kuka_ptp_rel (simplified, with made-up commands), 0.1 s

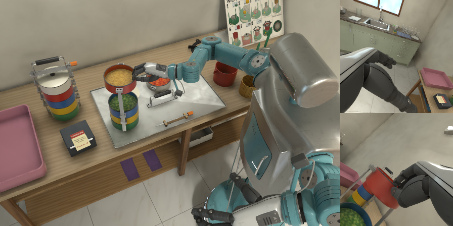R joints 57 62 -47 133 0 -83 70, 563 -318 286, 67 -23 -71, 69 -17 71, 0, tips 18 52 116, 22 62 124, 4 60 128. L joints 31 112 23 112 113 -61 92, 436 317 545, 44 -72 -54, -82 -57 10, 96, tips 15 12 123, 21 -106 124, 4 -106 125. Torso joints 273. Base. Camera 596 560 1137, -12 -62 -77, -99 15 4

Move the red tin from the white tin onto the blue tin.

R: PTP_REL {A1 -1.76, A2 0.25, A3 -0.46, A4 -0.30, A5 -1.85, A6 1.25, A7 1.20}
